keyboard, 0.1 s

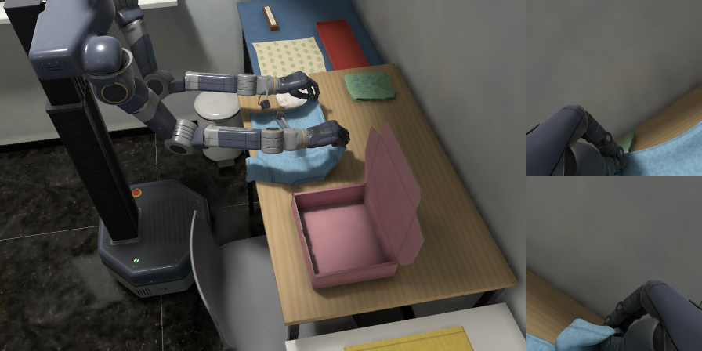R 230 1041 984, 68 72 17, 71 -70 12, 0, tips 15 38 125, 24 50 125, 7 51 127, -10 43 56, -22 42 51. L 159 1059 1203, 69 72 6, -71 70 -12, 0, tips 13 -48 122, 22 -41 122, 6 -53 127, -10 -43 56, -22 -42 51. Base. Camera 1996, -1 78 63, 100 1 0

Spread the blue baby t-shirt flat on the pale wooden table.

R> a3 f3 s1 L> d1 f3 w1
